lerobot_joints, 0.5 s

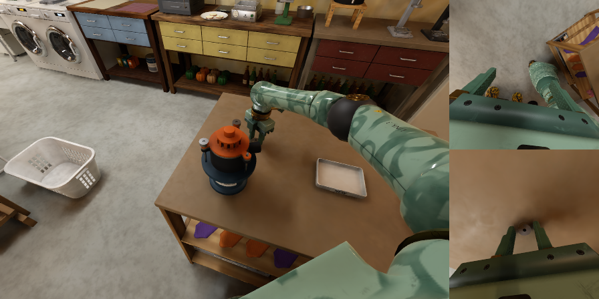R joints 74 34 -87 45 108 -84 -67, 582 -362 17, 1 0 -100, -98 -22 -1, 37. L joints 131 71 -106 104 154 -132 81, 404 402 358, 0 0 -100, 0 -100 0, 110. Torso joints 389. Base. Head -23 48. Camera 122 -30 574, 61 -26 -74, -39 -92 0
{"right_j1.pos": 73.6, "right_j2.pos": 33.8, "right_j3.pos": -87.0, "right_j4.pos": 45.2, "right_j5.pos": 107.8, "right_j6.pos": -83.6, "right_j7.pos": -66.6, "right_grip.pos": 34, "left_j1.pos": 130.8, "left_j2.pos": 71.4, "left_j3.pos": -106.4, "left_j4.pos": 104.0, "left_j5.pos": 154.0, "left_j6.pos": -132.2, "left_j7.pos": 81.4, "left_grip.pos": 100, "t1.pos": 388.6, "forward.pos": 0.0, "left.pos": 0.0, "turn_left.pos": 0.0, "pan.pos": -22.9, "tilt.pos": 48.1}

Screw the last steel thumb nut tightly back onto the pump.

{"right_j1.pos": 73.6, "right_j2.pos": 33.8, "right_j3.pos": -87.0, "right_j4.pos": 45.2, "right_j5.pos": 107.8, "right_j6.pos": -83.6, "right_j7.pos": -66.6, "right_grip.pos": 0, "left_j1.pos": 130.8, "left_j2.pos": 71.5, "left_j3.pos": -106.4, "left_j4.pos": 104.0, "left_j5.pos": 154.0, "left_j6.pos": -132.2, "left_j7.pos": 81.4, "left_grip.pos": 100, "t1.pos": 388.6, "forward.pos": 0.0, "left.pos": 0.0, "turn_left.pos": 0.0, "pan.pos": -22.9, "tilt.pos": 48.1}
